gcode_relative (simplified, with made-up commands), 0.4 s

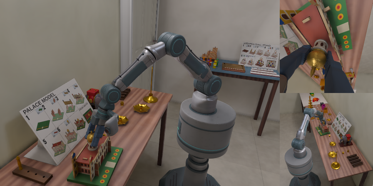R 561 509 142, 25 30 -92, -76 65 1, 46. Base. Camera 222 1246 778, 16 -89 -43, -98 -19 3

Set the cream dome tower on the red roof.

G91 G1 X-0.2 Y0.1 Z-1.2 A-0.2 B0.3 C0.0 S36.7
